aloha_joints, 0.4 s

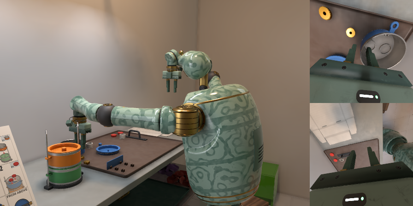R joints 150 59 -102 94 -129 153 64, 464 -354 308, -1 0 -100, -100 -1 1, 36. L joints 105 18 -88 45 -129 112 79, 686 210 57, 0 2 -100, 100 -3 0, 30. Torso joints 202. Base. Camera -277 1130 462, 50 -86 -14, -86 -50 1
[1.827, 0.318, -1.535, 0.793, -2.252, 1.961, 1.372, 0.27, 2.610, 1.027, -1.780, 1.645, -2.245, 2.675, 1.114, 0.33, 0.202, 0.000, 0.000, 0.000]

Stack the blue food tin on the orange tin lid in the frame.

[1.822, 0.318, -1.533, 0.797, -2.252, 1.954, 1.379, 0.27, 2.610, 1.027, -1.780, 1.645, -2.245, 2.675, 1.114, 0.33, 0.202, 0.000, 0.000, -0.001]
